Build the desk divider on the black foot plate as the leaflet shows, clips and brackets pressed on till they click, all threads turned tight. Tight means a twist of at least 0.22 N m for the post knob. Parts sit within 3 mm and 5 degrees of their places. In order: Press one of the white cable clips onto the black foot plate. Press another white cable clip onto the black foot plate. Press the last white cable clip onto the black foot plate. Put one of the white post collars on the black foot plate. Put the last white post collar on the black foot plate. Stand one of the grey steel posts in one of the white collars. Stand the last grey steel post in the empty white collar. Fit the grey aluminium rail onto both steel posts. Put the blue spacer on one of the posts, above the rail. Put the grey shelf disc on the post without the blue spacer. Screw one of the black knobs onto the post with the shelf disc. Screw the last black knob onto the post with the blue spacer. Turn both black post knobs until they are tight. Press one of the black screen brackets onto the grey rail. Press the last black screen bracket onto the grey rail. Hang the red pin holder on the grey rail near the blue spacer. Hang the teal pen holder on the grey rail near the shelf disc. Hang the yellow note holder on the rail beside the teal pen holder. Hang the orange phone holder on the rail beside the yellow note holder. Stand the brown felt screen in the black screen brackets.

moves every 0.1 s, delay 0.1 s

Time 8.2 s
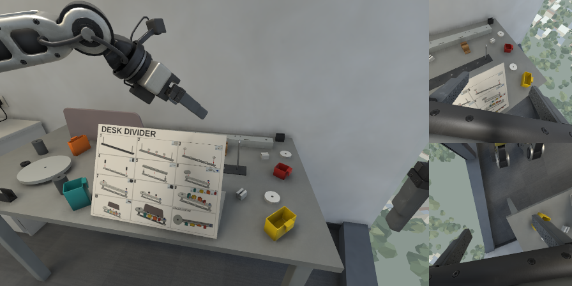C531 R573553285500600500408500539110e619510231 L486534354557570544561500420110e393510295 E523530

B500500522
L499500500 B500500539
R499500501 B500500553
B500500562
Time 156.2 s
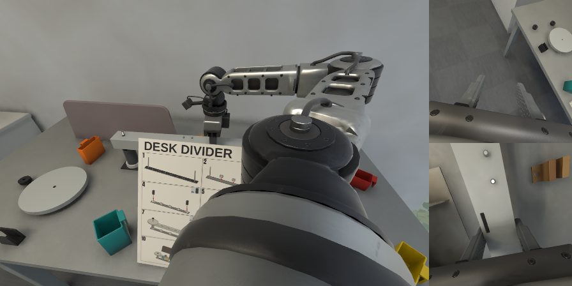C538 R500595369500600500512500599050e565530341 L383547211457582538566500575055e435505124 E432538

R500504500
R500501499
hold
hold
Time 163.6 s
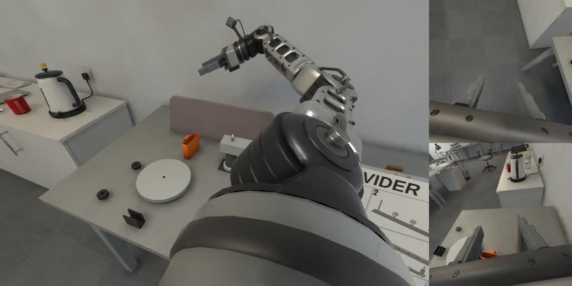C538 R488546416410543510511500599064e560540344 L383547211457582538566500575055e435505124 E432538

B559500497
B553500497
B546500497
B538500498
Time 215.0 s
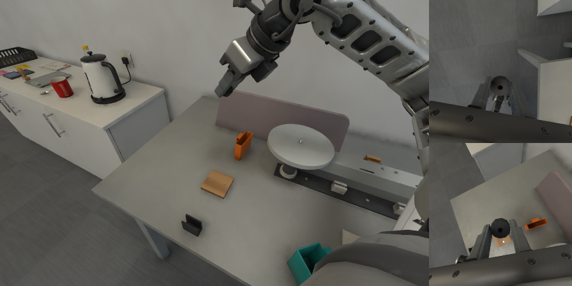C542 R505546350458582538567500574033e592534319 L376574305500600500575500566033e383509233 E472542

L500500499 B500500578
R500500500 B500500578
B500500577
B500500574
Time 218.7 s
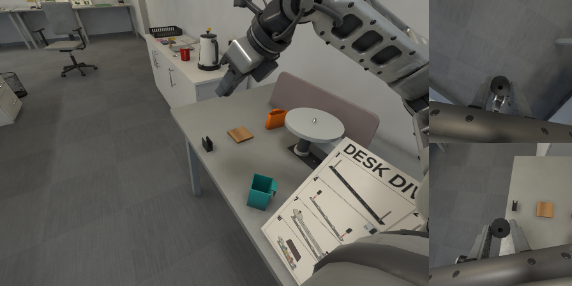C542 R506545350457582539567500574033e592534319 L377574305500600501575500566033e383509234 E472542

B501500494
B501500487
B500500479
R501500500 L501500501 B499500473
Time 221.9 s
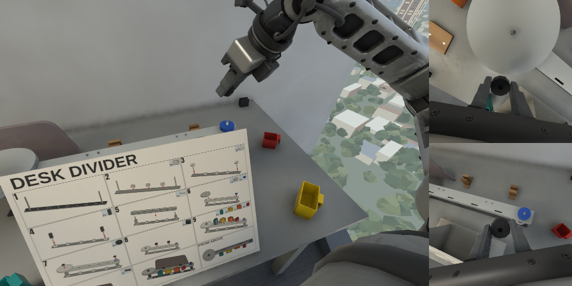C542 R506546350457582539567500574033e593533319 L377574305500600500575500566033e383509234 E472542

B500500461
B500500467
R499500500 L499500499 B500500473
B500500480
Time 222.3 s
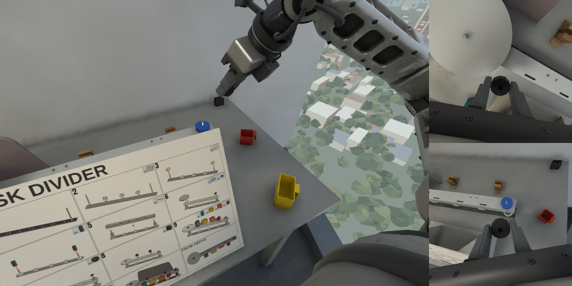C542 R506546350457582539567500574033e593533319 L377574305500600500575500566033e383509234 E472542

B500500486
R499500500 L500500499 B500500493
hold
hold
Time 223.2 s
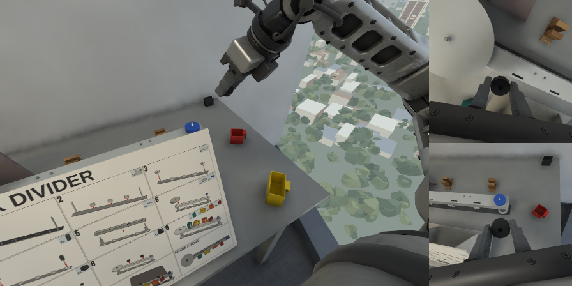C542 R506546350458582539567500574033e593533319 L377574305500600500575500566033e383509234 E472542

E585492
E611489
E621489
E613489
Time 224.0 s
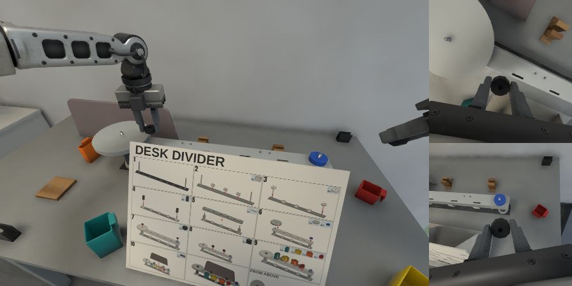C538 R582547316493582557599500512033e627535236 L455576367500600500600500501033e413510309 E513538

hold
hold
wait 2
L495500502
L488501504500499500500
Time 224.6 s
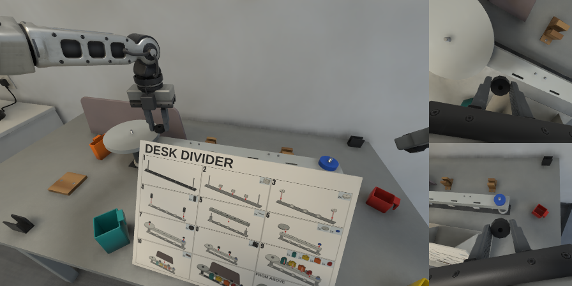C538 R584547314495582557600500509033e627535233 L459576368500600500600500498033e415510311 E514538

L478502508500497500500
L468503511500497500500
L459504515500496500500
L453504517500495500500
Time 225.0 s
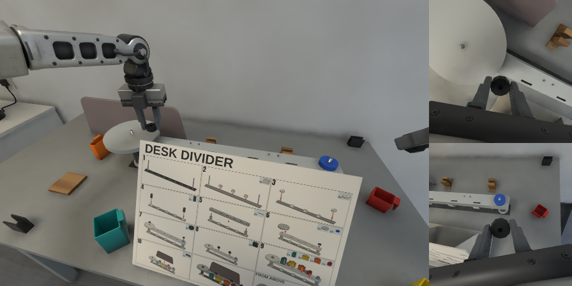C538 R584547314495582557600500509033e627535233 L450576371500600500600500501033e412512310 E514538

L456503516500496500500
L463503513500497501500
L475502510500498501500
L485501506500498500500
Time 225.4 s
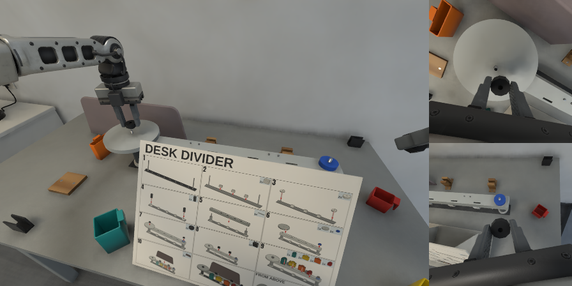C538 R584547314495582557600500509033e628535233 L432578378500600500600500507033e409515309 E514538

L494500503
hold
hold
L503503502
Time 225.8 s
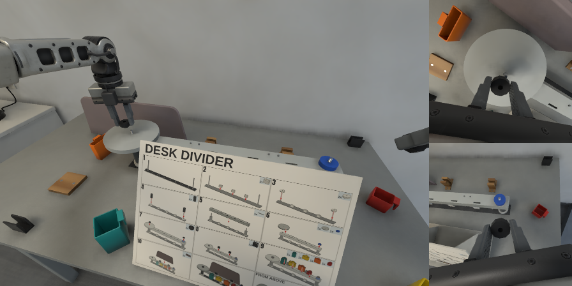C538 R584547314495582557600500509033e627535233 L427578379501600500600499509033e410516310 E514538

L506506503500500501500
L506509503
L504510503
L502510502
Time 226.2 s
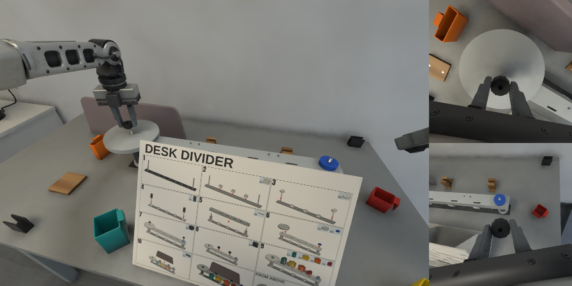C538 R584547314495582557600500509033e627535233 L429581380500600500600501509033e411517311 E514538

L501509501
L500508500
L500507500
hold
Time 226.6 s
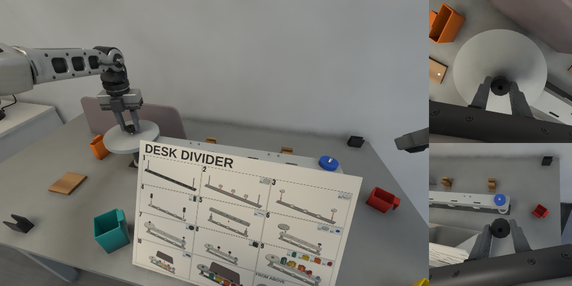C538 R584547314495582557600500509033e627535233 L430585381500600500600500509033e412519312 E514538

hold
L500503500
hold
R500501501
R499503503498498499500
R498507507496496498500
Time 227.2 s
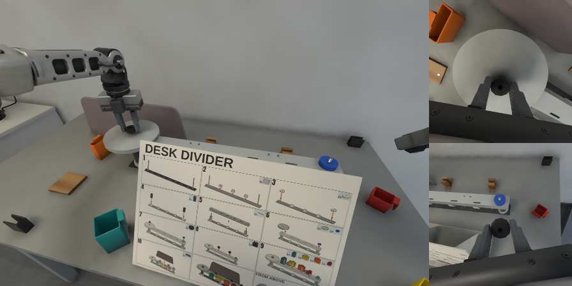C538 R584547314495582557600500509033e627535233 L430585381500600500600500509033e412519312 E514538

R498513513493493497500
R497519517491490496500
R496521520490489496500
R496522521489488495500
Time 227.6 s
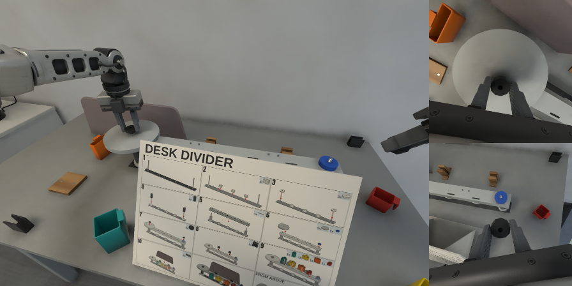C538 R583552319493587548598497520033e625537241 L430585381500600500600500509033e412519312 E514538

R497523521489488495500
R497522521489488495500
R497522521489488495500
R496522521488488494500
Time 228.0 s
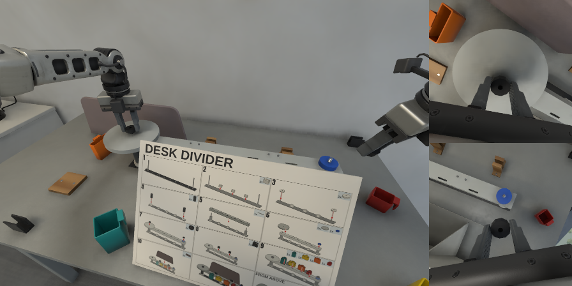C538 R582562328492595531592496538033e620539254 L430585381500600500600500509033e412519312 E514538

R496522521488488494500
R497521521489488495500
R498520520490488495500
R498519518491489496500
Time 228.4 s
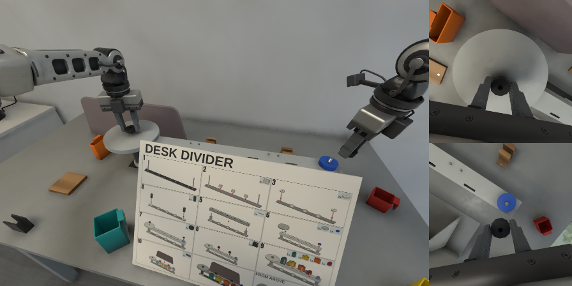C538 R580572337495599512584497555033e611539267 L430585381500600500600500509033e412519312 E514538

R498514514493492497500
R499509509495495498500
R500504504
hold
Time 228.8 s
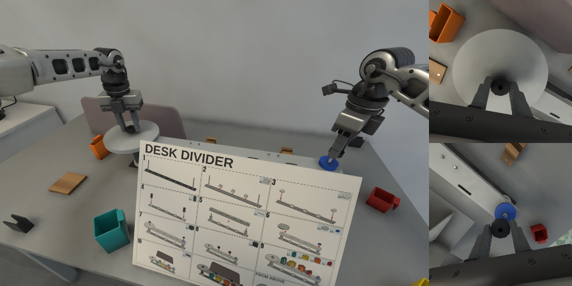C538 R579578343499600500576500565033e602538276 L430585381500600500600500509033e412519312 E514538

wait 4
R500501501
hold
hold
R499500501
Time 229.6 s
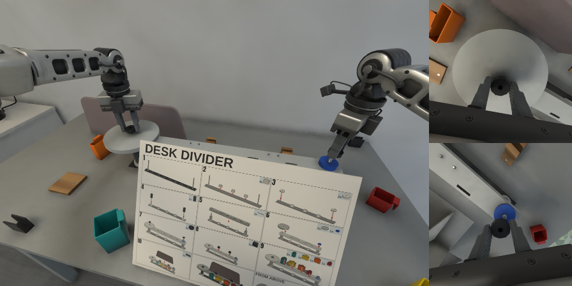C538 R580578343499600500576500565033e602538276 L430585381500600500600500509033e412519312 E514538

hold
hold
R502503503500500499500
R503506506
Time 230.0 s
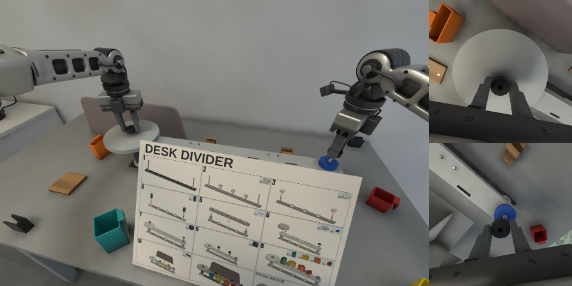C538 R579578344499600500576500565033e602538276 L430585381500600500600500509033e412519312 E514538

R503509506
R502511505
R501511503
R500509501
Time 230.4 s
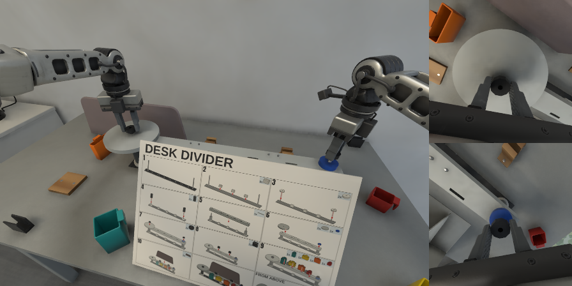C538 R581582346500600500576500565033e600539277 L430585381500600500600500509033e412519312 E514538

R500508500
R500511501
R500511501
R500504501500499500500
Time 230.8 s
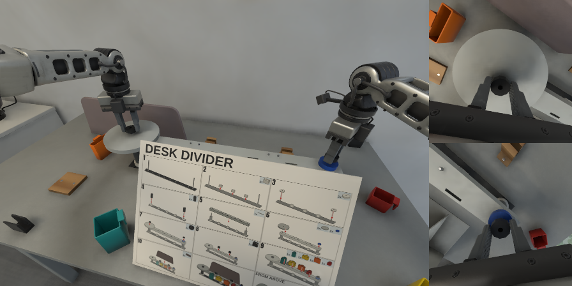C538 R581585346500600500576500565033e600541277 L430585381500600500600500509033e412520312 E514538

hold
hold
R499503501501523500500 L500503500500523500500
R499503501501546500500 L500503500500546500500e499500500
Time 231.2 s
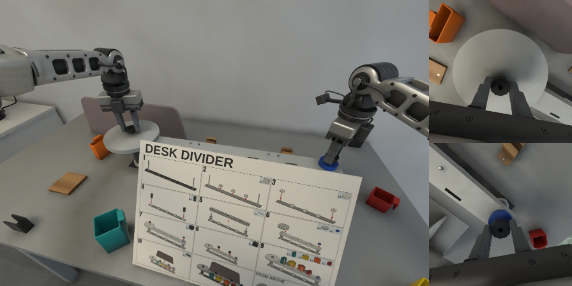C538 R581585346501600500578500563033e600541278 L430585381500600500600500505033e412520312 E514538

R499503501500554500500 L500503500500555500500
R499503501500555500500 L500503500500556500500
R499503501501556500500 L500503500499556500500
R499503501500556500500 L500503500499556500500
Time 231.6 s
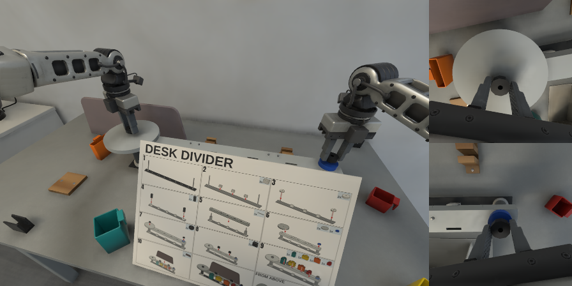C538 R581585346500600500599500489033e600542278 L430585381500600500573500432033e412520312 E514538

R499503501500555500500 L499503500500556500500
R499503501500555500500 L499503501500557500500
R499503501500555500500 L499503501499557500500
R499503501501556500500 L499503501500556500500e500499500
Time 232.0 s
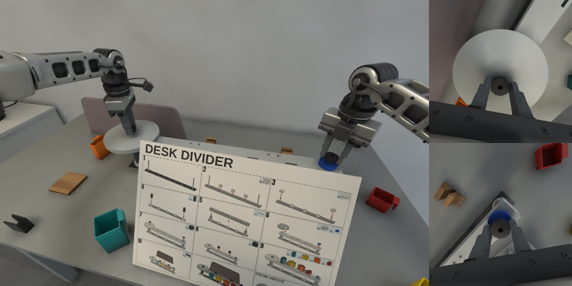C538 R581585346501600500560500420033e599543278 L430585381500600500499500400033e411522312 E514538

R499503501501556500500 L499503501500556501500
R499503501500555501500 L499503502500556501500
R499503501500555501500 L499503502500556500500
R499503502501556500500 L499503502500556500500
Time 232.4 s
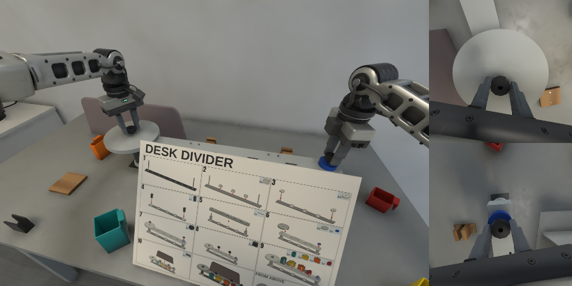C538 R581585346500600500483500402033e599545278 L430585381500600500426500433033e411522312 E514538

R499503502501556500500 L499503502500556501500
R499503502501552500500 L500503502500552501500
R499503502501533500500 L500502502500533501500
L500502502500513501500
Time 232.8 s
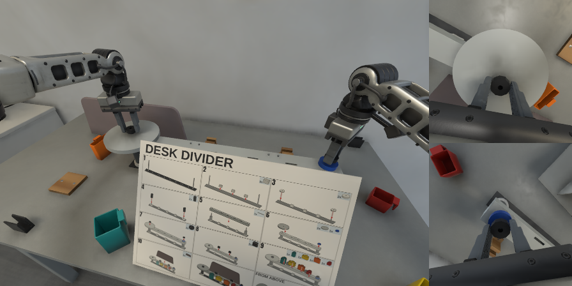C538 R581585346501600500419500441033e598547278 L430585381500600500400500502033e410523312 E514538

hold
hold
R499503502501501500511 L500502502500500501511
hold
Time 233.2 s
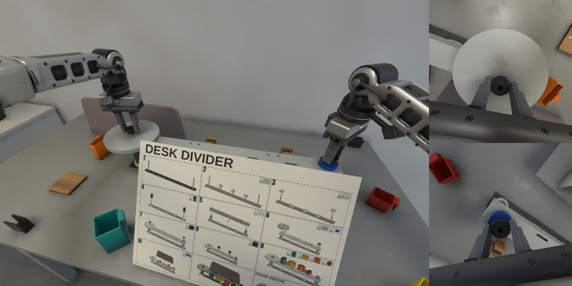C538 R581585346501600500417500444033e598547278 L430585381500600500400500507033e410524312 E514538

R500502501500500500500
R500499500
R500499500500496500500 L500500500500497500500
R500500500500478500500 L501500501500478500500
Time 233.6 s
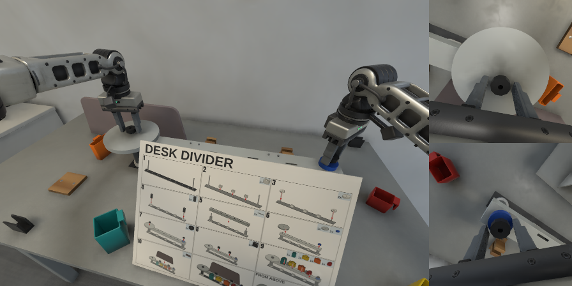C538 R581586346500600500417500444044e598547278 L430586381499600500400499507044e410524312 E514538

R500500500500458500500 L501500500500457500500
R500499500500448500500 L500500500500448500500e502495500
R500499500500446500500 L499500500500446500500
R500500500500446500500 L500500500501446500500
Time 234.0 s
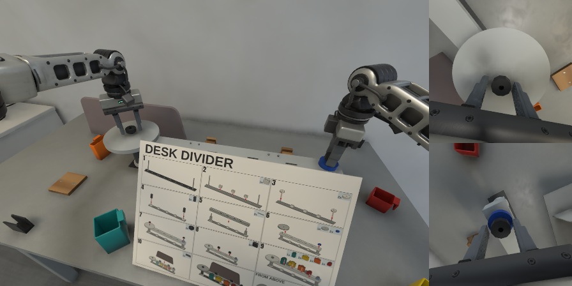C538 R581586346501600500465500406044e598546278 L430586381499600500415499448044e411523312 E514538

R500500500500446500500 L500501500501446500500
R500500500500446500500 L499500500500446500500
R500500500500446500500 L500500500500446500500
R500501500500446500500e501500499 L500500500500446500500
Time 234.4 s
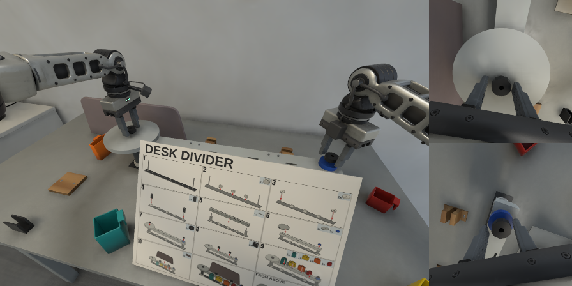C538 R581586346500600500543500410044e599544277 L430586381499600500479500402044e411522312 E514538

R500500500500446500500 L500500500501446500500e501495500
R500500500500445500500 L500500500501446500500
R500500500500446500500 L500500500500446500500
R500500500500446500500 L500500500500446500500
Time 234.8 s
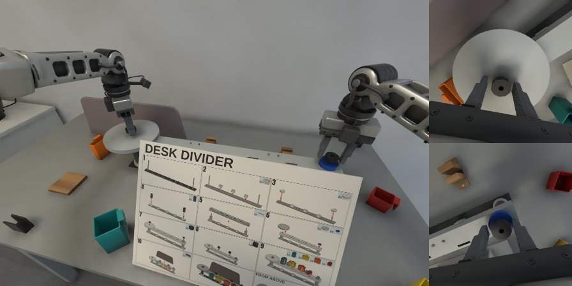C538 R581586346500600500595500469044e600543277 L430586381499600500556500417044e412521312 E514538

R500500500500446500500 L500500500500446500500
R500500500500446500500 L500500500501446500500
R500500500500446500500 L500500500501446500500
R501500500500446500500 L500500500500446500500e503494500
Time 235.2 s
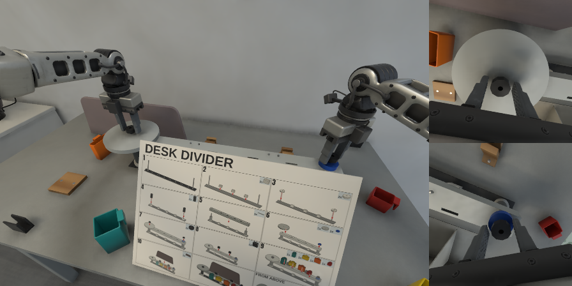C538 R580586346500600500588500547044e600541277 L430586381499600500599501483044e412520312 E514538

R501500500500446500500 L500500500500446500500
R500500500500446500500 L501500500500446500500e500501500
R500500500500446500500 L500500500500446500500
R500500500500446500500 L499501500500445500500
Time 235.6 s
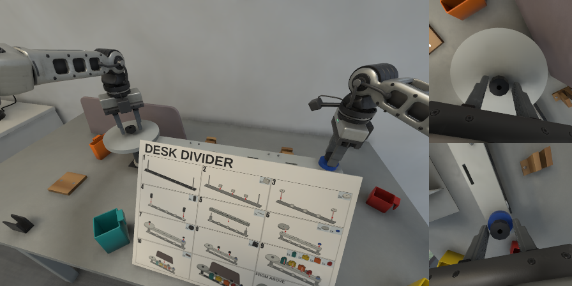C538 R581586346500600500527500596044e601540277 L430586381500600500581500559044e412519312 E514538

R500500500500446500500 L500500500501446500500
R500500500500446500500 L500500500500446500500
R500500500500446499500 L499500500500446500500e499502500
R500500500500446499500 L500500500500446500500
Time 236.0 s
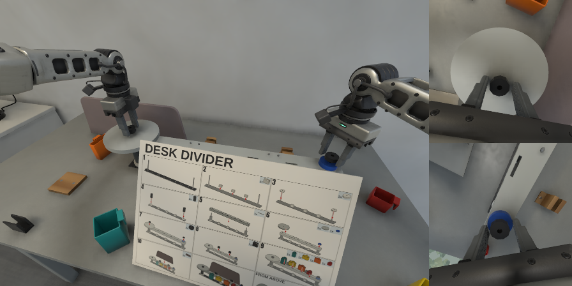C538 R581586346500600500449500586044e601538277 L430586381500600500512500599044e412519312 E514538

R500500500500446500500 L500500499500446500500
R500500500500446500500 L501500500500446500500
R500500500500449500500 L501500500500449500500
R499500500499468500500 L500500500500468500500
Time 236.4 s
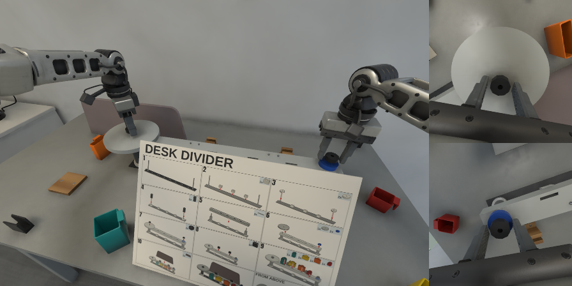C538 R581586346500600501403500523044e601537277 L430586381500600500437500578044e412519312 E514538

R500500500500488500500
R500500500500498500500 L500500500500498500500
R500500500500501500483 L500500500500500500484
hold
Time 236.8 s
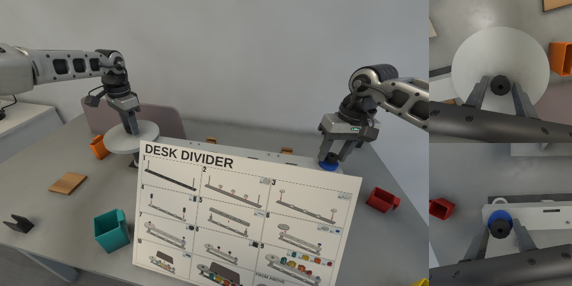C538 R581586346500600500400500504044e601537277 L430586381500600500424500564041e412519312 E514538

hold
hold
R499500500500503500500 L500500500500504500493
R499500500500522500493 L500500500500523500500
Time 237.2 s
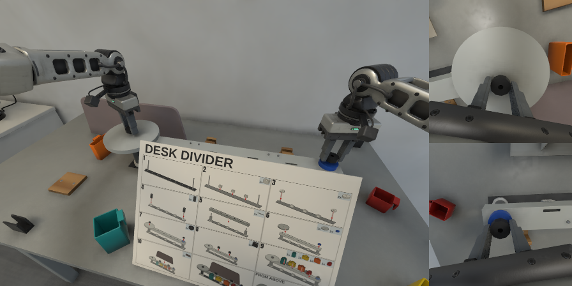C538 R581586346500600500400500505033e601537277 L430586381500600500424500565033e412519312 E514538

R499500500500543500504 L500500500500543500504
R499500500500553500500 L499500500500552500500
R499500500500555500500 L499500501500554500500
R499500500500555500500 L499500501500554500500
